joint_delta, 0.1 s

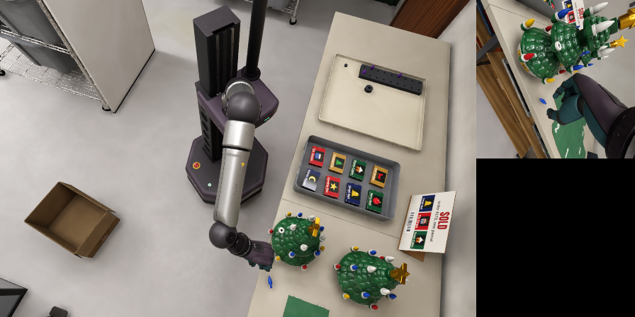R joints 35 45 -8 68 -126 -65 46, 616 -299 950, 37 -19 -91, 47 88 1, 14, tips 15 26 124, 16 67 126, 6 43 74, -10 40 66, -21 39 59. Torso joints 615. Base. Camera 610 -442 1953, -31 27 -91, 57 82 5

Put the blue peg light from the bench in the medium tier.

R474614495360477477579501t500500500i500500500m500500500r500500500l500500499 B500500500
